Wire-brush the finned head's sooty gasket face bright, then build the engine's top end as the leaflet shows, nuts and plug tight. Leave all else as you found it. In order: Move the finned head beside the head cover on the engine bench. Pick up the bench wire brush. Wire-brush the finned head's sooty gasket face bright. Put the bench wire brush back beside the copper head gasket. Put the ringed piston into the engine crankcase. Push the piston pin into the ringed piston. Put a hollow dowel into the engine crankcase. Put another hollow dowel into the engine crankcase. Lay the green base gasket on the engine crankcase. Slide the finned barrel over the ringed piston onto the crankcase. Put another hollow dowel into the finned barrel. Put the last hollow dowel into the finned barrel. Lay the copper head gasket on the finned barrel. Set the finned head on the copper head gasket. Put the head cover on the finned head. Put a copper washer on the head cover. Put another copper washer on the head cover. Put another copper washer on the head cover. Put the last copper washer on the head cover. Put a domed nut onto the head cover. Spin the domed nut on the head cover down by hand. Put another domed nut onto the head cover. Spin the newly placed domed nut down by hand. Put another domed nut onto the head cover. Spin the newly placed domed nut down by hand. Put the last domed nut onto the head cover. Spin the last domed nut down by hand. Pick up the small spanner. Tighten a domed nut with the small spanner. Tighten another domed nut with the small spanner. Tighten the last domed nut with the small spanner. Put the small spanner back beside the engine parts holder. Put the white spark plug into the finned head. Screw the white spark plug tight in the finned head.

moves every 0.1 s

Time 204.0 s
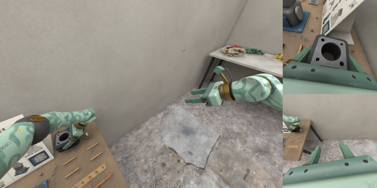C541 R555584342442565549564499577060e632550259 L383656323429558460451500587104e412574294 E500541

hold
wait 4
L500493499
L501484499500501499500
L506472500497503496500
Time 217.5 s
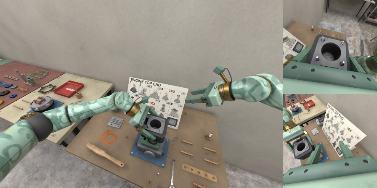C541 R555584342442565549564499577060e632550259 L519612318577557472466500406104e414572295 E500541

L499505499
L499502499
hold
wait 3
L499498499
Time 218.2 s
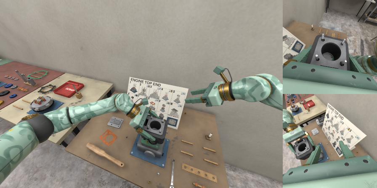C541 R555584342442565549564499577060e632550259 L519614318577557472466500406104e415573295 E500541

L499499499
L499500499
L499501499
L499501499
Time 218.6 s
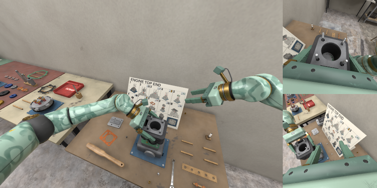C541 R555584342442565549564499577060e632550259 L519615318577557472466500406104e415574295 E500541

L499501499
L499500499
L499501499
L499501499
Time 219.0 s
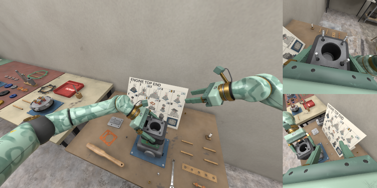C541 R555584342442565549564499577060e632550259 L519616318577557472466500406104e415575294 E500541

L499500499
hold
hold
L499503499
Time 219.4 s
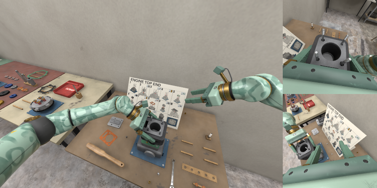C541 R555584342442565549564499577060e632550259 L519617318577557472466500406104e415575294 E500541

L499509499
L499516499500500500500
L499518499
L499516499
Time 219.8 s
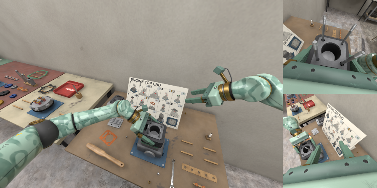C541 R555584342442565549564499577060e632550259 L519625318577557472466500406104e417578293 E500541

L498511499
L498506499
L499502499
hold
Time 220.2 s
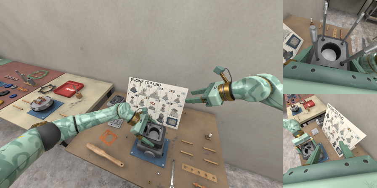C541 R555584342442565549564499577060e632550259 L519629318577557472466500406104e418580292 E500541

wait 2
L498497499
hold
L498498499
L498500499
L498501499
L498501499
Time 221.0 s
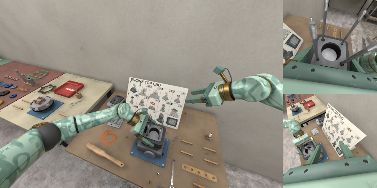C541 R555584342442565549564499577060e632550259 L519630318578557472466500406104e419581292 E500541

L498500499
L498500499
L498500499
L498500499
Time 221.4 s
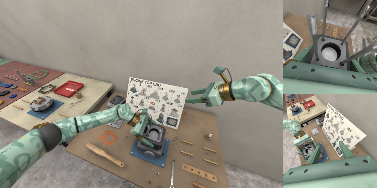C541 R555584342442565549564499577060e632550259 L519631318577557472466500406104e419581292 E500541

L498500499
L498500499
L498501499
L498501499
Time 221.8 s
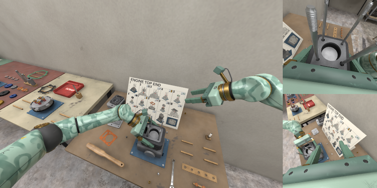C541 R555584342442565549564499577060e632550259 L519632318577557472466500406104e419582292 E500541

L498502499
hold
L499497500
L498497499
hold
